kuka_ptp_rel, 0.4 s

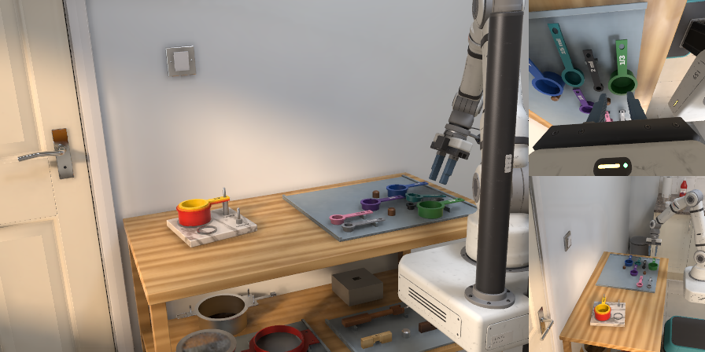R joints 29 15 125 26 55 -137, 417 -104 108, 0 41 -91, -100 -1 0, 36. Torso joints 404. Base. Camera -833 854 571, 91 -32 -27, -34 -94 -6

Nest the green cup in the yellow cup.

PTP_REL {A1 4.90, A2 4.40, A3 0.73, A4 0.00, A5 -3.65, A6 -5.65}
